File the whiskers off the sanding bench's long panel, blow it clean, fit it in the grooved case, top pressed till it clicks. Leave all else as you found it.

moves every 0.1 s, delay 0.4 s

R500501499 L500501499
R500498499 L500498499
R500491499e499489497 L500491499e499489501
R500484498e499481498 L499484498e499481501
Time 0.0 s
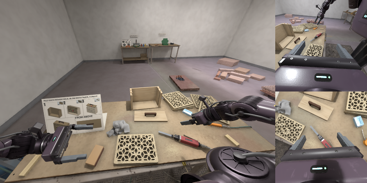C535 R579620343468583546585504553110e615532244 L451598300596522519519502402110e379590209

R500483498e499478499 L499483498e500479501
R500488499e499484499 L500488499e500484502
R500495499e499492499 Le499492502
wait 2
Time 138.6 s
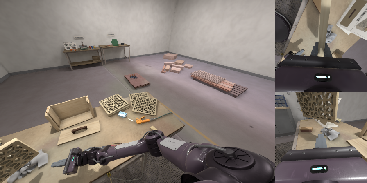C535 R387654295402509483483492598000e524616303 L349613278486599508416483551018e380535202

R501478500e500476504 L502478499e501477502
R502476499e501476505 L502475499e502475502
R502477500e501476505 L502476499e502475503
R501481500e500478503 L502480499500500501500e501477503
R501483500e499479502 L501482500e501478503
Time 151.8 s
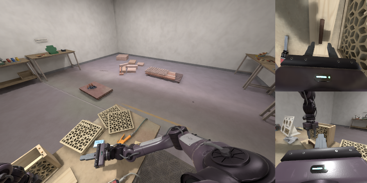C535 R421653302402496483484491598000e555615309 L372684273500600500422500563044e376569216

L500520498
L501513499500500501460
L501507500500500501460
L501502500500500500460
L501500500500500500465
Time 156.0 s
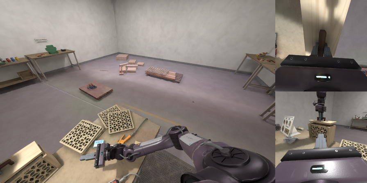C535 R421652301402496483484491598000e555615309 L329651285500600500415500553018e382561235

hold
hold
hold
L503499498
L504499498
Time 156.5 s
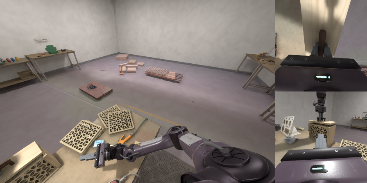C535 R421653302402496483484491598000e555615309 L329651285500600500415500553018e382561235

hold
L503499498
hold
hold
L505500498
L508500497500499500500
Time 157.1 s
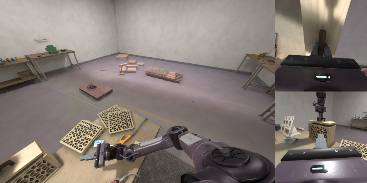C535 R421652302402496483484491598000e555615309 L329651285500600500415500553018e381561235

L508500497
L507501497
L505504498
L504506499
L502507499
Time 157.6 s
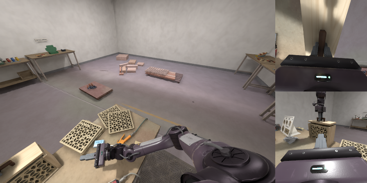C535 R421653302402496483484491598000e555615309 L331651284500600500415500552018e380560232

L502507499
L502508498
L501511498500500500500
L501510498
L501513498
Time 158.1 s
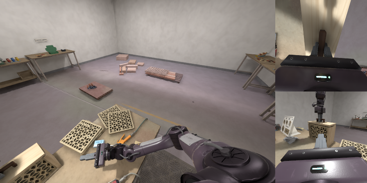C535 R421652302402495483484491598000e555615309 L332654284500600500415500552018e380562232

L501515498
L501515498
hold
hold
L501510497
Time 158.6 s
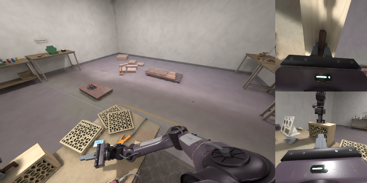C535 R421652302402495483484491598000e554616310 L331656285500600501415500552018e379564234

L501505497
L501501497
L501498497
L501496498
L501495498
